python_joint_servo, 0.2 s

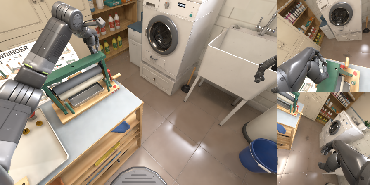R joints 96 98 -69 121 100 -76 5, 336 -398 1162, 0 0 -100, 94 34 0, 33, tips 15 23 125, 24 70 126, 6 71 126, -10 40 66, -21 39 60. L joints 69 27 -40 76 40 -86 25, 639 215 1084, 1 0 -100, -100 3 -1, 8, tips 18 -30 108, 19 -61 107, 6 -45 65, -10 -42 57, -22 -42 52. Torso joints 352. Base. Head 0 50. Camera 72 -2 1439, 64 0 -77, 0 -100 0
right.servo_j([1.668, 1.713, -1.205, 2.117, 1.748, -1.319, 0.094])
right.gripper.move(0.033)
right.move_thumb(0.015, 0.023, 0.125)
right.move_index(0.024, 0.070, 0.126)
right.move_middle(0.006, 0.071, 0.126)
right.move_ring(-0.010, 0.040, 0.066)
right.move_little(-0.021, 0.039, 0.060)
left.servo_j([1.199, 0.468, -0.702, 1.319, 0.700, -1.505, 0.439])
left.gripper.move(0.008)
left.move_thumb(0.018, -0.030, 0.108)
left.move_index(0.019, -0.061, 0.107)
left.move_middle(0.006, -0.045, 0.065)
left.move_ring(-0.010, -0.042, 0.057)
left.move_little(-0.022, -0.042, 0.052)
torso.move(0.352)
base.move(0.000, 0.000, 0.000)
head.move(-0.001, 0.873)

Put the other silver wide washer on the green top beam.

right.move_little(-0.021, 0.039, 0.059)
left.servo_j([1.196, 0.468, -0.704, 1.321, 0.700, -1.504, 0.440])
left.gripper.move(0.000)
left.move_thumb(0.018, -0.034, 0.106)
left.move_index(0.019, -0.056, 0.105)
left.move_ring(-0.010, -0.043, 0.057)
